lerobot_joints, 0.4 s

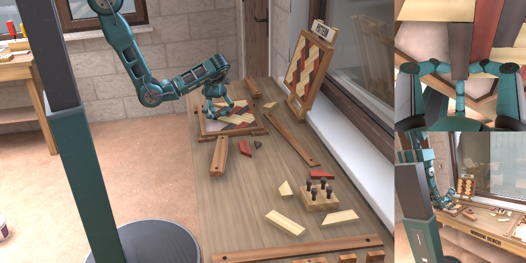R joints 7 9 100 40 -107 99, 425 24 825, -1 -3 -100, -6 -100 3, 36, tips 0 -28 137, 23 13 137, -21 12 136. Torso joints 705. Base. Camera -100 -1170 1479, 30 82 -48, 92 -39 -10
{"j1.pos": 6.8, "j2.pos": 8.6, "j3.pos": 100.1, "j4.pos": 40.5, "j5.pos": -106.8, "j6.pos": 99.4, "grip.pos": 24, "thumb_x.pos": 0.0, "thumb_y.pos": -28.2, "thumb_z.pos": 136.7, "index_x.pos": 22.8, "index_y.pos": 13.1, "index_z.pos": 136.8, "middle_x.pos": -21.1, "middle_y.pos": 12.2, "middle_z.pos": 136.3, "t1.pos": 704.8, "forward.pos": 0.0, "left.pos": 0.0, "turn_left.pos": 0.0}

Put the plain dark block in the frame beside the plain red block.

{"j1.pos": 6.8, "j2.pos": 9.1, "j3.pos": 99.3, "j4.pos": 40.4, "j5.pos": -106.6, "j6.pos": 99.2, "grip.pos": 14, "thumb_x.pos": 0.0, "thumb_y.pos": -26.4, "thumb_z.pos": 135.7, "index_x.pos": 20.6, "index_y.pos": 11.1, "index_z.pos": 135.6, "middle_x.pos": -20.1, "middle_y.pos": 12.2, "middle_z.pos": 136.2, "t1.pos": 704.8, "forward.pos": 0.1, "left.pos": 0.0, "turn_left.pos": 0.0}
